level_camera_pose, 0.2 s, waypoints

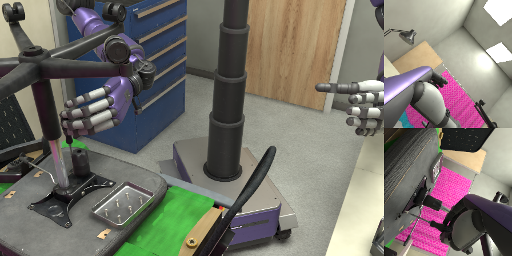R -371 692 1150, -91 18 -38, 36 -11 -93, 27, tips 27 55 217, 37 106 219, 8 110 219, -22 105 213, -48 107 191. L 424 525 1064, -99 -10 -11, -13 24 96, 168, tips 26 18 216, 37 -182 218, 7 -183 219, -22 -184 213, -49 -181 180. Camera 1605, 1 52 86, 100 -2 0
R407673538409518462536489407027t500500500i500500500m500500500r500500500l500500500 L606631516401490489487524596168t500500500i500500500m500500500r500500500l500500500

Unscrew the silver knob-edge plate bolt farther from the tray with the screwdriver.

R407674538409518462536489407012t497527491i498483494m500494498r501495498l500501500
